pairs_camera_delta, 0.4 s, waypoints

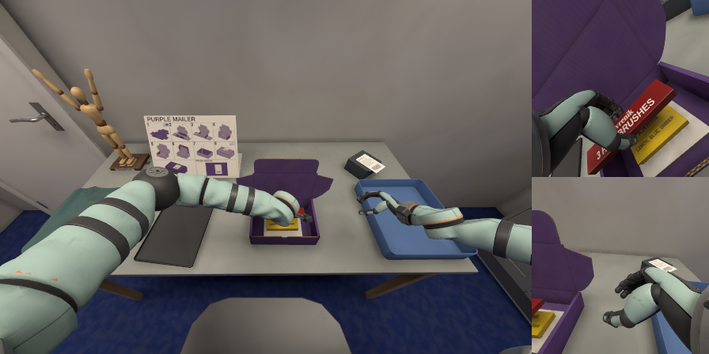R 319 96 598, -64 37 67, 27 -72 65, 36, tips 12 15 105, 18 63 106, 3 64 105. L 53 127 656, 0 67 74, -1 74 -67, 29, tips 13 -16 104, 17 -58 105, 4 -58 105. Base. Head 0 45. Camera 685, 0 -67 -74

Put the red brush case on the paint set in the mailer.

R: position x=+0 y=+0 z=+0 thumb thumb_x=+0 thumb_y=+0 thumb_z=+0 index index_x=+0 index_y=+1 index_z=+0 middle middle_x=+0 middle_y=+0 middle_z=+0 | L: position x=+17 y=+0 z=+1 rotation rx=+0.3 ry=+0.3 rz=-0.1 grip=-15 thumb thumb_x=+1 thumb_y=-16 thumb_z=-3 index index_x=+0 index_y=+10 index_z=-3 middle middle_x=+0 middle_y=+5 middle_z=-2 | head pan=-0.1 tilt=+0.1
